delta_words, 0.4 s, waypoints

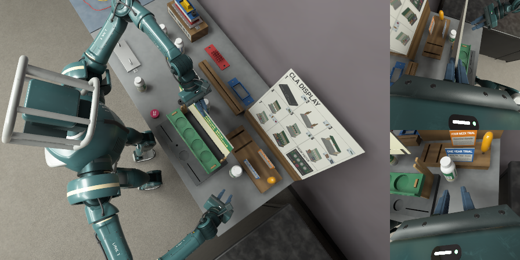R 131 1047 4, 45 68 58, 79 -1 -61, 28. L 31 835 314, 39 75 -54, -81 0 -58, 4. Base. Camera 2005, -1 96 28, 100 1 0

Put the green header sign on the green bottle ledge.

R right 0 L left 6 down 5 near 14 tipaway 0 close 4 B500500500
